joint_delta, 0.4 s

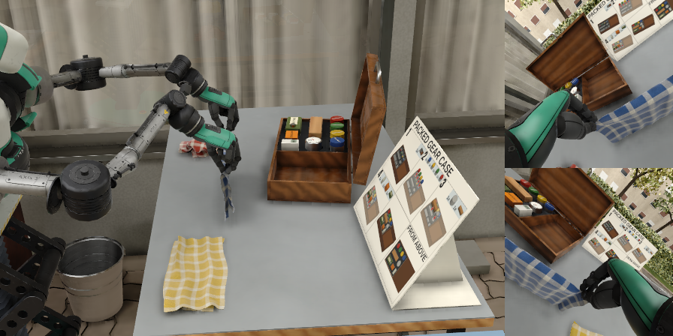R joints 88 13 -75 83 40 -83 65, 610 49 987, 10 1 -99, 99 2 10, 0, tips 15 39 125, 25 50 126, 6 51 125, -10 43 56, -22 42 51. L joints 80 60 -66 98 57 -66 39, 615 283 985, 9 0 -100, -100 -1 -9, 0, tips 15 -40 125, 24 -51 126, 6 -51 126, -10 -43 56, -22 -42 51. Torso joints 235. Base. Camera 621 -1340 1702, 4 89 -46, 100 -6 -3

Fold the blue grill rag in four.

R503476478419472575486500t501517493i497493497m499494497r500500500l501499501 L510453473420468556494500t502481493i498508497m500507496r500500500l501500500 B500500500
